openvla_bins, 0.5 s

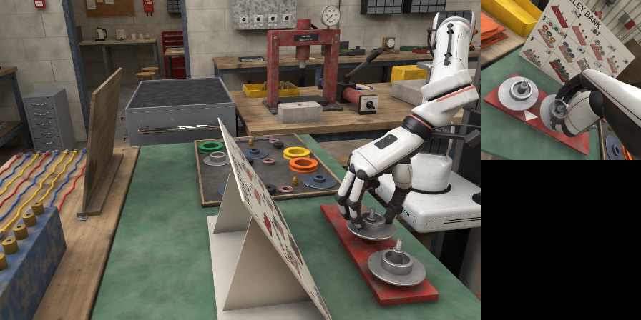R 285 122 804, 2 92 38, -99 6 -9, 46, tips 22 34 176, 34 100 178, 8 102 178, -14 61 80, -31 59 72. Base. Camera 501, -3 -93 -37

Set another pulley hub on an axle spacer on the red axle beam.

128 140 133 128 128 128 83 126 106 134 129 138 130 128 140 132 128 128 128 128 128 128 128 128 128
